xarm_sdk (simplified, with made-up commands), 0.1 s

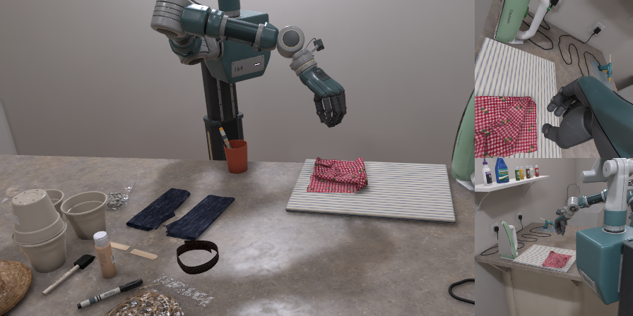R 631 -51 1109, -1 0 -100, 95 31 -1, 20, tips 15 29 124, 21 64 125, 4 64 125, -13 65 122, -28 67 110. Camera 1572 -815 1558, -81 42 -41, 49 86 -10
arm.set_servo_cartesian([631.4, -51.3, 1109.0, -179.4, 0.0, 107.9])
arm.set_gripper_position(175)
arm.move_thumb(14.9, 29.5, 124.2)
arm.move_index(20.8, 64.1, 125.4)
arm.move_middle(3.8, 64.3, 125.1)
arm.move_ring(-12.8, 65.4, 121.5)
arm.move_little(-27.9, 66.9, 109.5)

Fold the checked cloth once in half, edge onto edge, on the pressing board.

arm.set_servo_cartesian([626.2, -43.5, 1094.9, -179.4, 0.3, 112.5])
arm.set_gripper_position(259)
arm.move_thumb(14.9, 25.1, 124.2)
arm.move_index(20.8, 68.4, 125.3)
arm.move_middle(3.8, 69.2, 125.1)
arm.move_ring(-12.7, 69.3, 121.5)
arm.move_little(-27.9, 71.8, 109.5)
